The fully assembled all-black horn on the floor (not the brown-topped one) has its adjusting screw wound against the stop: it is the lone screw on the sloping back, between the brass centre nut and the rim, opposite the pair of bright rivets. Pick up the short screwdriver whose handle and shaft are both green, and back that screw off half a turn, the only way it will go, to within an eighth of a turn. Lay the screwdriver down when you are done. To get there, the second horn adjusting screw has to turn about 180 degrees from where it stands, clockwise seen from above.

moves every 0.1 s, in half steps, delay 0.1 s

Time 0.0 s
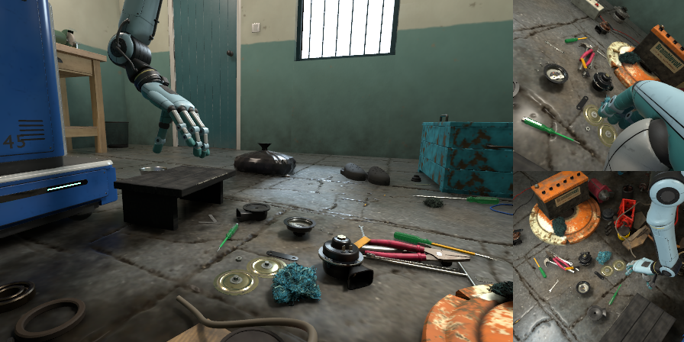C509 R452516423500600500594500465114t518487647i525624648m505625649r485625645l467623622e442352431

hold
Rm500498500
Ri497500500m500477498r500488501l500497501
Ri495500500m500448482r500451492l502474508
Ri494500499m502435454r502430465l507437495
Rm503452449r503439437l509428462
Rm502479463r503471444l505454445
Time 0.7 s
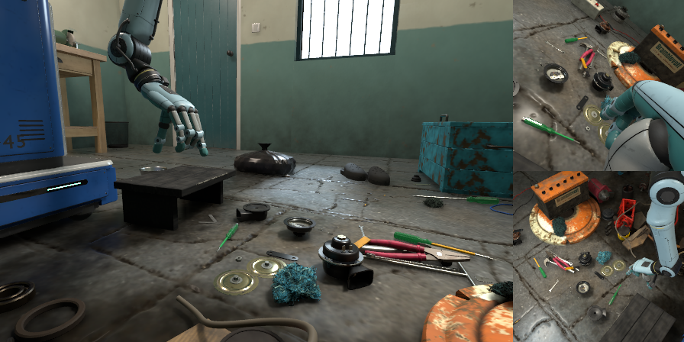C509 R452516423500600500594500465083t518487647i519620649m506556608r487554611l472560618e442352431

Ri499504499l502486455
Rm500498492l500500480
Ri499500500m500500494r500500497l501500494
R505504502t500503501i500494501l501500497
R510512505t500507501i500490501
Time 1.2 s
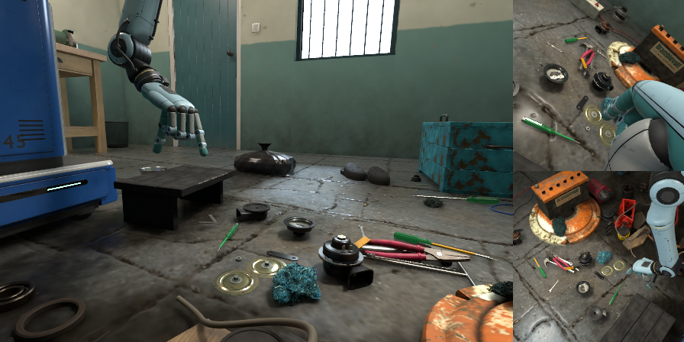C509 R452516423500600500594500465081t518488647i518620649m507552589r488548579l475546572e442352431

R523524510500498500500t500510501i500490500
R536538516500496500500t500511500i500490499
R554556524t500511500i500490500
R567572530500494500500t500511500i500490500
R578586537500494500500t500511500i500489500
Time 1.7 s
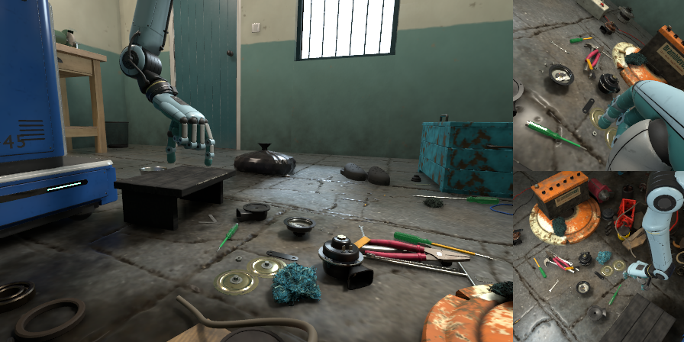C509 R460525426500600500594500467056t518504648i518603649m507552588r488547578l475546571e444360434

R588594541500492500500t500511500i500489500
R591596542499492498500t500511500i500489500
R588594541499492498500t500510500i500489500
R578584537501494497500t500510500i500489500
R567570530501494497500t500510500i500495500
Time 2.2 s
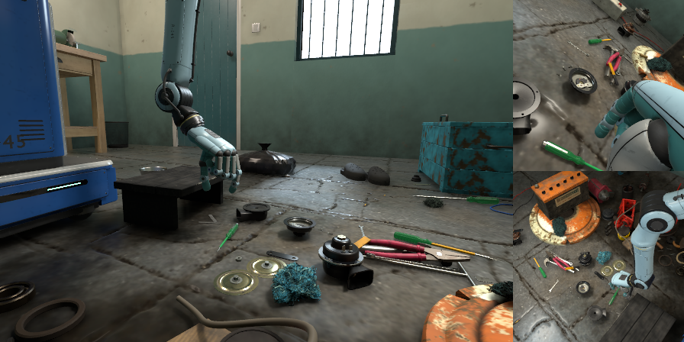C509 R478545435499600500596501472031t518520648i518586649m507552588r488547578l475546571e446379439

R552552523t500510500i500495500
R536536516t500503499i500495499
R521522511500498500500t501513497i502482496m500500497r500501497l500501498
Rt500501500i500499500m500500501r500501500l500501500
Rt500504500i500498500m501500500
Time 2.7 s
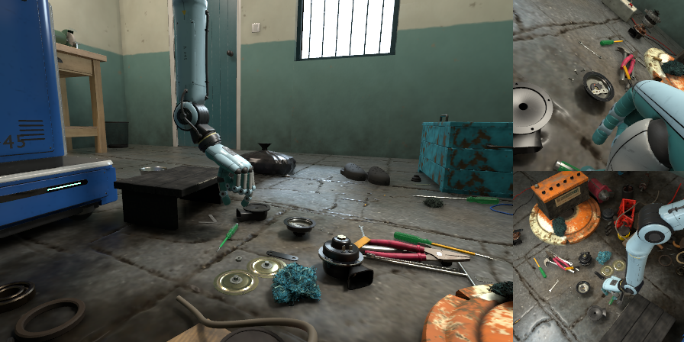C509 R486553439500600500597500474010t519534647i520573647m507551586r488548577l474547570e446387440

Rt501512498i501492498m500500498r500500498l501500498
Rt500498501i499504501m500500501r500500501l500499501
hold
R500504500
R497514499r500500501
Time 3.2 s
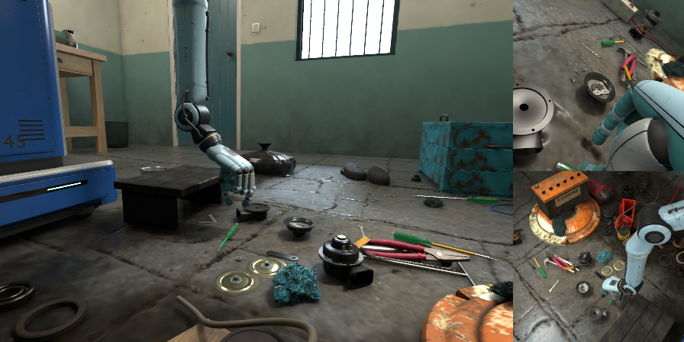C509 R486553439500600500597500474017t518531648i518580649m507552589r488548578l474546571e446387440

R495530498l501500500
R492550497500502500500
R491566499
R493568498
R496560500
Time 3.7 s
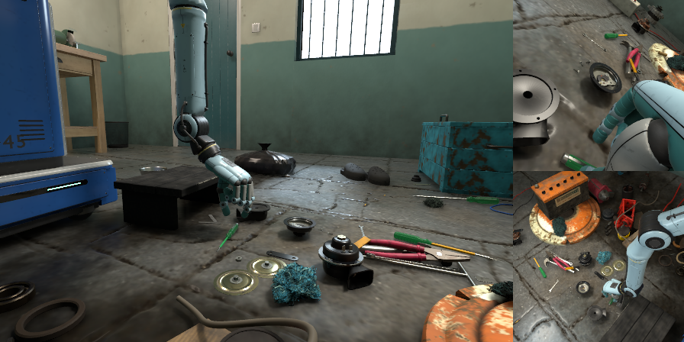C509 R485564438499600500596501474018t518530648i518581649m507552589r488548579l475546571e444398440

R497544499
R498530501
R500518500
R500512500
hold
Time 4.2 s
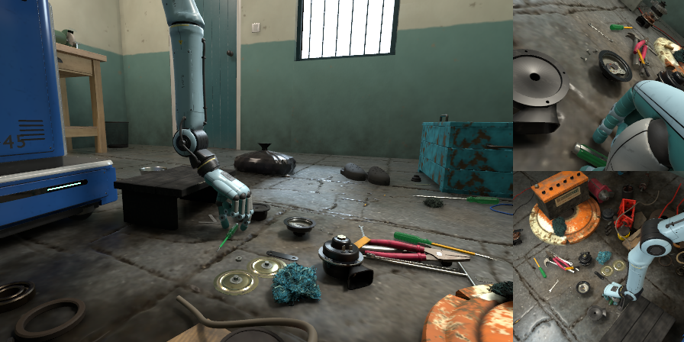C509 R484570438499600500596501474018t518530648i518581649m507552589r488548579l475546571e442405440

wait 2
Rt500504500i500498500
Rt500507500i500495500
hold
Rt500506500i500495500
Rt500505500i500494500
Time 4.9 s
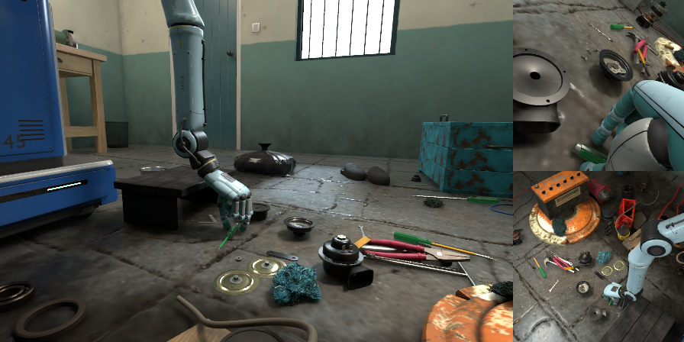C509 R485571438500600500596500474010t518536648i518577649m507551589r488548579l475546571e442405440

Rt500505500i500495500
Rt499505500i500494500
Rt500506500i501494500
Rt500502499i501497499
Rt501506498i501494498m500500498r500500499l500500499
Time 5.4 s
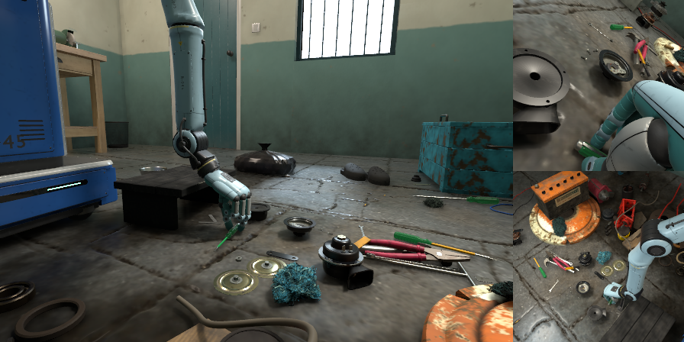C509 R485570438500600500596500474002t518541649i519571650m507551589r488548579l475546571e442405440

Rt501510496i501490496m500500496r500500496l500500497
Rt501512496i501489496l501500497
Rm500500496r500500496l501501497
Ri502489497m500500496r500500497l501501497
Rm500500496r500500497l501501497
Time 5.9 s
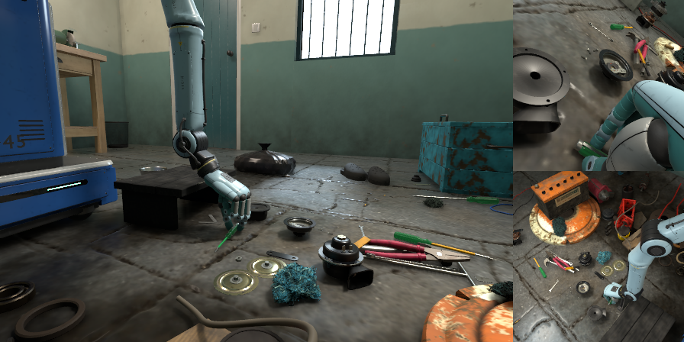C509 R485571438500600500596500474001t518542648i519570649m508552584r488548574l475547568e442405440

Rm500500496r500500497l500501497
Rm500500496r500501497l500500497
hold
Rm500500496r500501497l500501497
R497496499
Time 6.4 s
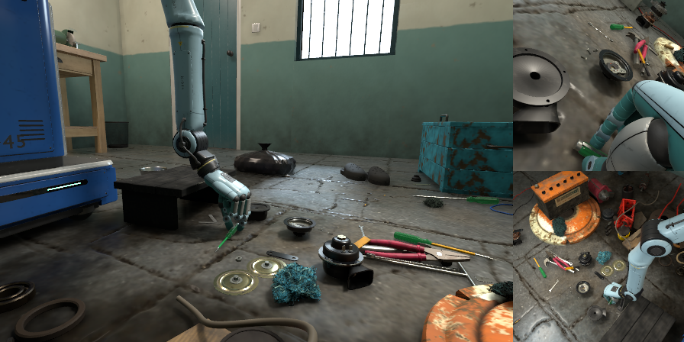C509 R485571438500600500596500474001t518542648i519570650m508552579r489549570l475547563e442405440

R493490494500498500500t501510497i501490497m500501497r499501497
R485480482500492500500l500501499
R473474468500486500500i501491497r499502499l500501499
R453472445500478500500t501509498m500501499r500502499
R433476425500470500500
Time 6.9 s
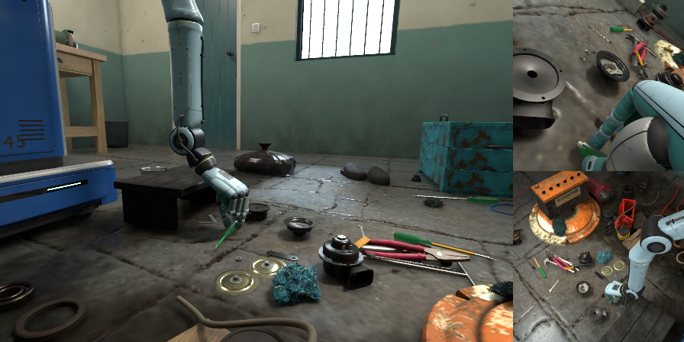C509 R481567435500600500598500479002t518542648i519570650m508553575r488550567l474550561e443401434

R417482405500462500500
R406490393502458499500
R398496385503454501500
R393500382503452501500
R396502384503452501500
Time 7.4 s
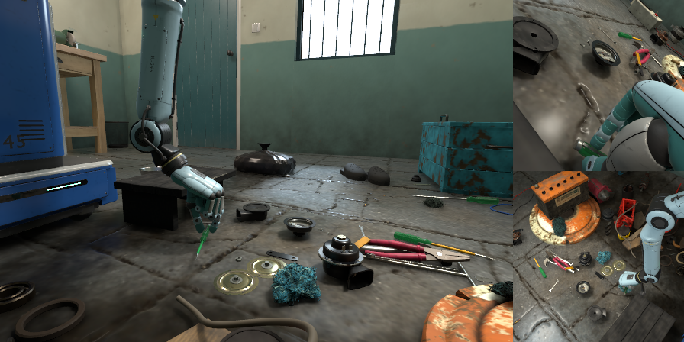C509 R464564414500600499600500507002t518542648i519570649m508554575r488551567l474550561e440399402

R401504388502456499500
R413512401500462500500
R426522419498468501500
R446528442493476498500
R465528464488484496500
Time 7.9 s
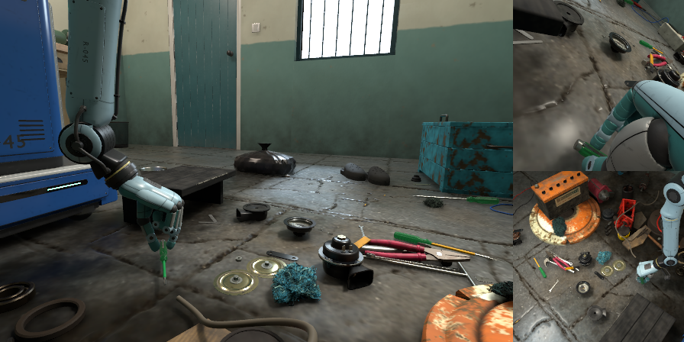C509 R445567393501600499593500536002t518542648i519570649m508554575r488551567l474550561e427402371

R479524484477492491500
R489516498467496487500e502524538
R491512505459498483500
R493506509454500479500
R494506511451500478500
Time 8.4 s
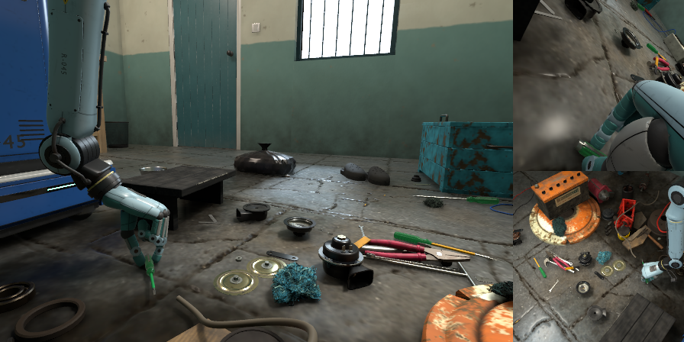C509 R442571389509598480591500541002t518542648i519570649m508554575r488551567l474550561e426407378

R494506511449500479500
R495508508449500479500
R497510508449500479500
R497510508448500477500
R497510508448500477500
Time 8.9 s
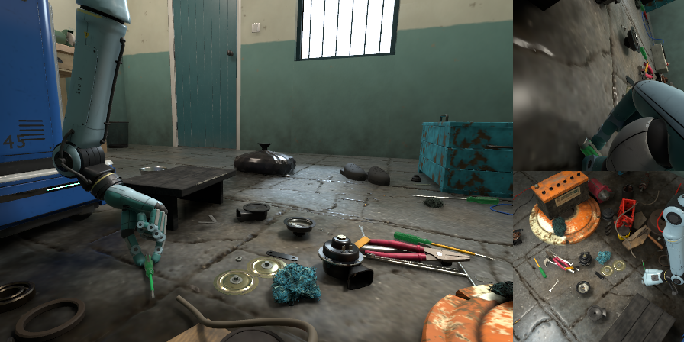C509 R441571390523582448591500541001t518543648i519569649m508554575r488551567l474550561e426417399

R495510508453500477500
R496510506458500480500
R496508506466500483500
R497506503474500488500
R497504503483500494500
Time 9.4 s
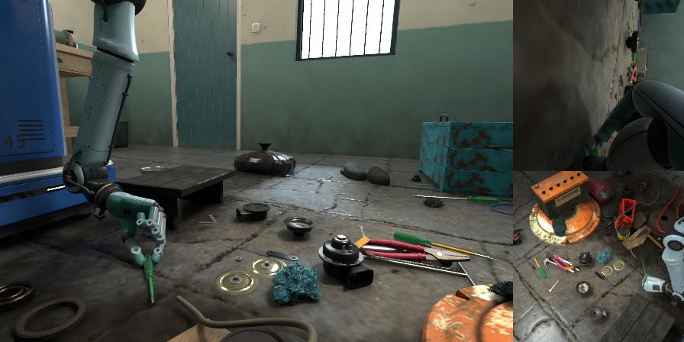C509 R441572390534559427591500542000t518543648i519569649m508554575r488551567l474550561e421429416

hold
hold
hold
hold
Rt503514495i502487495m500499501r500500501l501500501
Rt504522492i504480492
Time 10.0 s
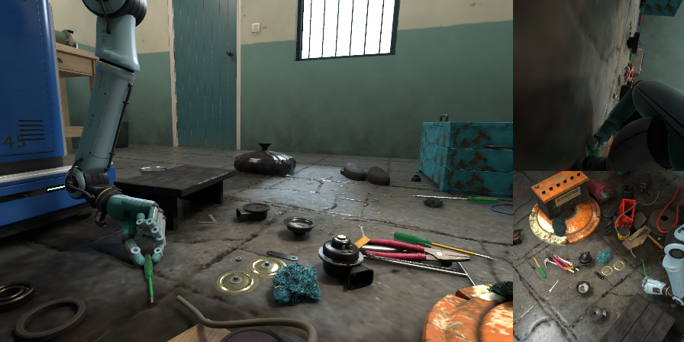C509 R441572390535554424591500542002t518542648i519570649m508554575r488551567l474550561e420431419

Ri504479492
Rr500500499
Rt503522492m500501499l500500499
hold
hold
R500490500
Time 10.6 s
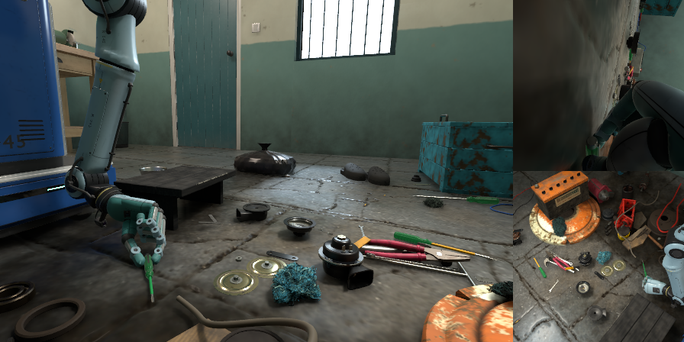C509 R441572390535554424591500542001t518543648i520570649m508554575r488551567l474550561e420431419

R502476499
R506450500502500499500
R508426499503502501500
R510396498503502501500
R510374498503502503500
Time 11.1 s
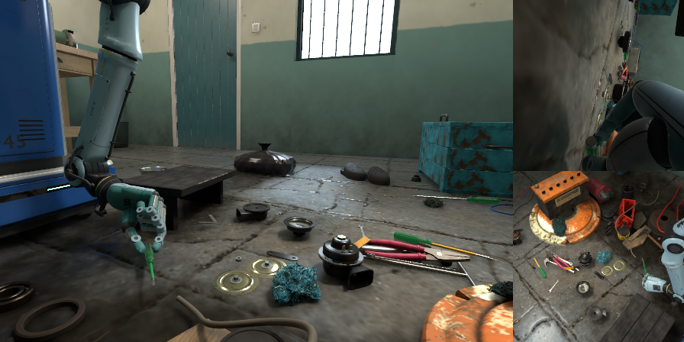C509 R442561391534556424591500541001t518543648i520570649m508554575r488551567l474550561e425420418

R516358498505500502500
R525352499510502503500
R542354497515502507500t504522492
R558360495521502509500
R579368493529504515500
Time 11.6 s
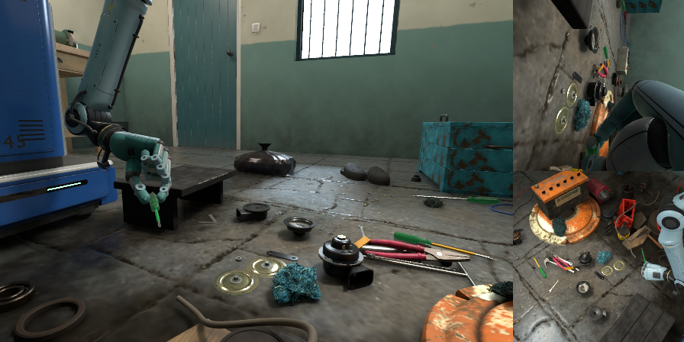C509 R448531391532563430591500541001t519543648i520570649m508554575r488551567l474550560e435387413

R595376491536504516500
R613382489544506520500
R622388488548506520500
R628394488553506521500
R631402489555504522500
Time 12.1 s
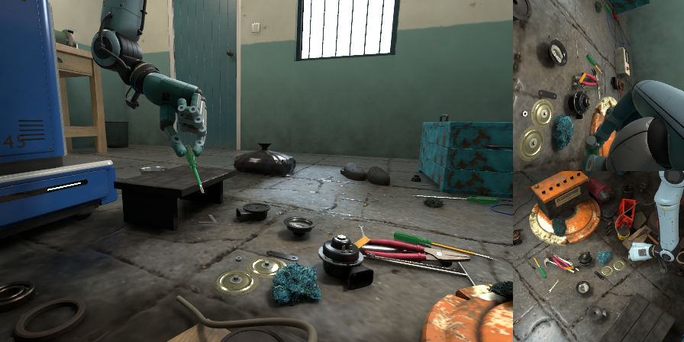C509 R470508390520585452593499538001t519543648i520570649m508554575r488551567l474550560e438348401

R636418487556504524500
R639436483556504524500
R632460482554506522500
R621482482550506519500
R615496482548504518500
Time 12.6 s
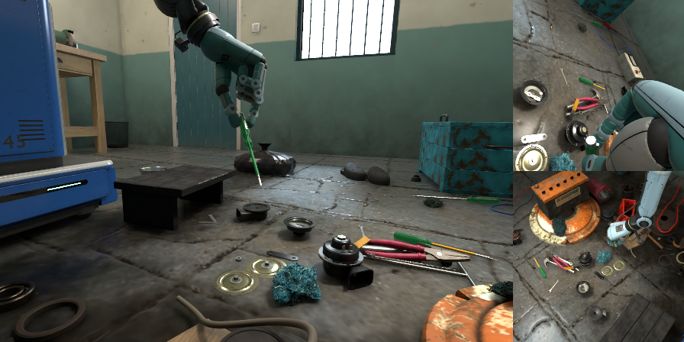C509 R497496390505599488594500534001t519543648i520570649m508554575r488551567l474550560e440334390

R613510482547504516500
R612518485547504516500
R610526486546506514500
R612534485548506514500
R612540485548504514500
